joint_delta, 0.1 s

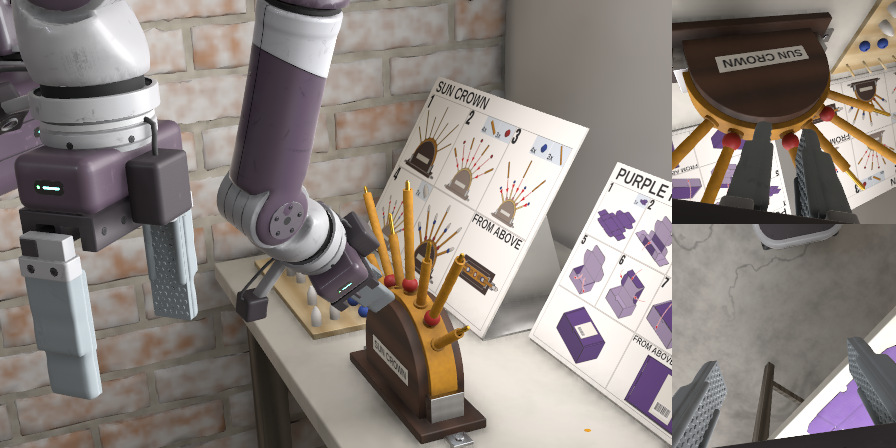R joints -17 20 19 126 0 16 17, 334 -106 1074, 0 0 -100, 0 100 0, 94. L joints -5 50 51 96 69 -53 -19, 324 330 917, 16 73 -66, -65 58 49, 21. Torso joints 873. Base. Camera 653 -516 1317, -37 86 -34, 92 38 -5

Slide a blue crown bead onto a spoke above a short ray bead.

R500500500501499500501500 L620491568492355459607500 B500500500
